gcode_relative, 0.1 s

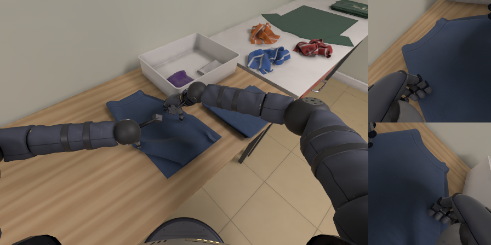R 605 45 818, 1 3 -100, 67 74 3, 72, tips 15 3 124, 21 90 126, 4 90 125, -12 91 122, -27 91 109. L 477 203 823, 2 1 -100, -84 -54 -3, 71, tips 16 -3 124, 21 -90 125, 4 -90 125, -12 -91 121, -27 -89 109. Base. Head 0 53. Camera 124 0 1390, 61 0 -80, 0 -100 0

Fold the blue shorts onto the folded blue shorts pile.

T1 G91 G1 X-0.9 Y0.2 Z-0.5 A0.0 B0.0 C0.0 S71.9
T2 G91 G1 X0.0 Y0.0 Z0.0 A0.0 B0.0 C0.0 S70.8
T2 M100 (thumb) -1.0 0.4 0.0
